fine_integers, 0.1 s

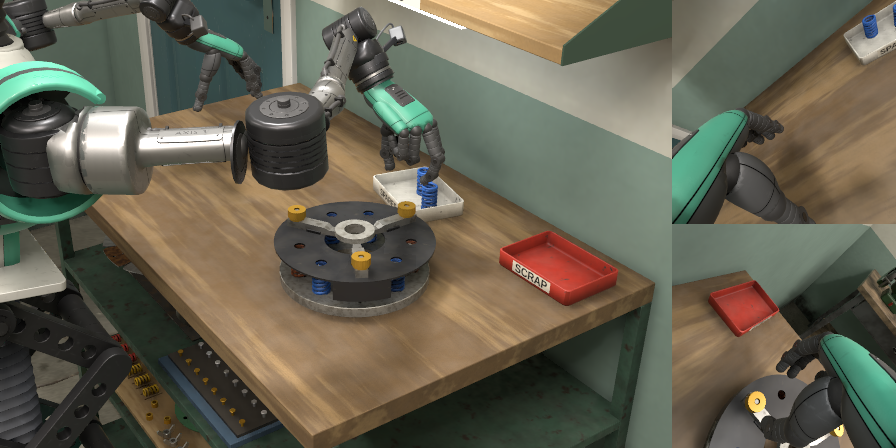R 575 -259 156, -1 0 -100, 34 -94 0, 52, tips 15 13 124, 24 79 126, 6 81 125, -10 40 66, -22 39 60. L 483 155 152, 0 0 -100, -100 0 0, 96, tips 15 12 123, 21 -106 124, 4 -106 125, -13 -107 122, -28 -104 102. Base. Camera -244 -1310 796, 48 73 -48, 84 -55 0
57464,-25905,15615,30946,5359,-202,5201,1519,1278,12436,2369,7888,12554,596,8068,12537,-1015,4031,6609,-2174,3887,6015,48336,15518,15167,22189,-22200,32,9600,1509,1201,12308,2107,-10567,12423,402,-10621,12530,-1250,-10690,12154,-2811,-10438,10221,0,0,0

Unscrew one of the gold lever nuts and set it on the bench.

57472,-26026,14587,31337,-897,-188,3057,1568,2240,12338,2320,7367,12504,596,7486,12436,-1016,4034,6501,-2114,3886,5912,48551,15394,14918,22204,-22220,108,9600,1509,1201,12308,2107,-10567,12423,401,-10620,12530,-1251,-10690,12154,-2811,-10438,10221,6,2,1
